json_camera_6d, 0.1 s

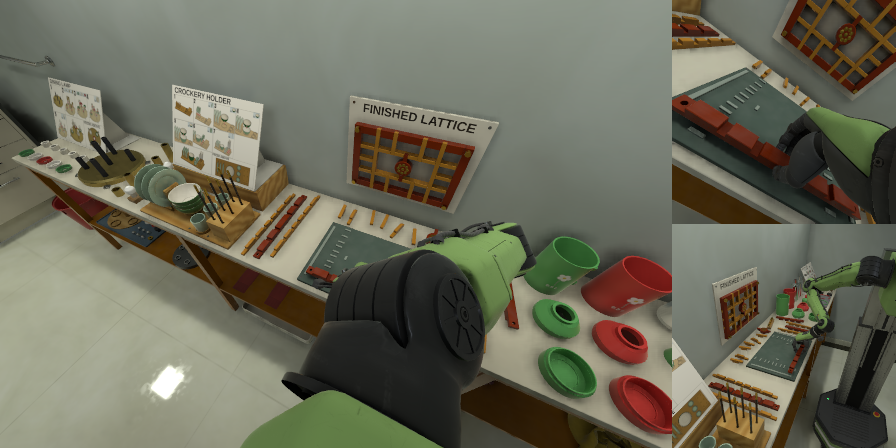R 67 186 726, 2 64 77, 43 -70 57, 19, tips 15 30 124, 24 64 125, 7 64 125, -10 37 62. Base. Head -65 48. Camera 712, 0 -67 -74
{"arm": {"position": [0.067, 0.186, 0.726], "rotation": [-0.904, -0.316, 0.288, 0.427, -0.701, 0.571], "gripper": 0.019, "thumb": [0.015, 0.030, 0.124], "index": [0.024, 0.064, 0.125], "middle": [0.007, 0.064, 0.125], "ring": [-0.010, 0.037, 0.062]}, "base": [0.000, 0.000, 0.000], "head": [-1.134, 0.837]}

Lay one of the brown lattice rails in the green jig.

{"arm": {"position": [0.066, 0.190, 0.730], "rotation": [-0.902, -0.318, 0.291, 0.431, -0.695, 0.575], "gripper": 0.004, "thumb": [0.016, 0.049, 0.118], "index": [0.023, 0.054, 0.122], "middle": [0.006, 0.054, 0.121], "ring": [-0.010, 0.037, 0.062]}, "base": [0.000, 0.000, 0.000], "head": [-1.131, 0.838]}
